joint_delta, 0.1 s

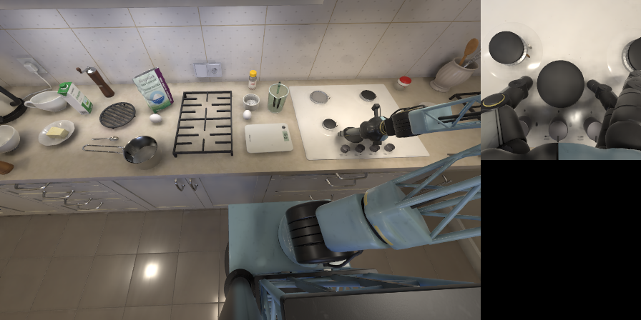R joints 86 31 42 129 -152 -6 -169, 515 -383 24, 52 -3 -86, -2 -100 2, 105, tips 0 -66 176, 30 122 159, 0 62 178, -30 123 158. Torso joints 486. Base. Camera 6 200 713, 49 -2 -87, -5 -100 0

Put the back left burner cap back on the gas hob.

R495500497504496512497482t500504500i500503497m500495500r500502499 B500500500
